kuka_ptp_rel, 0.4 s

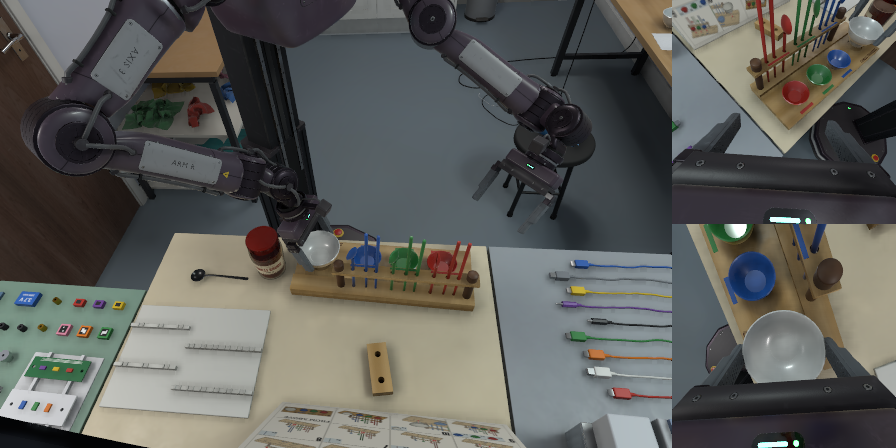R joints -9 69 -68 117 7 -42 67, 222 -245 76, 30 6 -95, 19 -98 0, 99. L joints 40 -15 38 32 -46 -88 -79, 542 -8 157, -24 -66 -71, -94 34 0, 110. Torso joints 945. Base. Camera 623 -640 831, -41 49 -77, 82 57 -9

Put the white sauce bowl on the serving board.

R: PTP_REL {A1 0.03, A2 -0.60, A3 -0.03, A4 -0.85, A5 0.05, A6 0.31, A7 -0.22}
R: GRIP(93.3)
